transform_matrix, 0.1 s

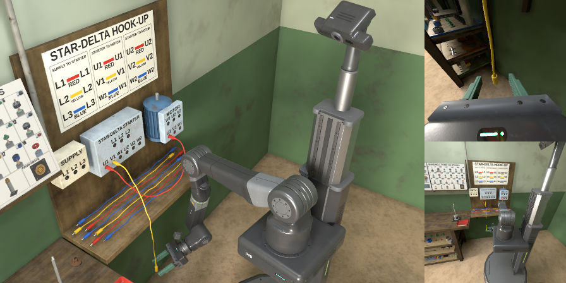R 255 -472 467, 85 -33 -42, -36 -93 0, 60. Base. Camera 939 465 1903, -60 -56 -57, -68 73 0
matrix: 0.395 -0.357 0.846 0.255 -0.148 -0.934 -0.325 -0.472 0.907 0.004 -0.421 0.467; gripper: 0.060
base: 0.000 0.000 0.000

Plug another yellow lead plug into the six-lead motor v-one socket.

matrix: 0.397 -0.363 0.843 0.258 -0.156 -0.932 -0.328 -0.473 0.904 -0.001 -0.427 0.467; gripper: 0.050
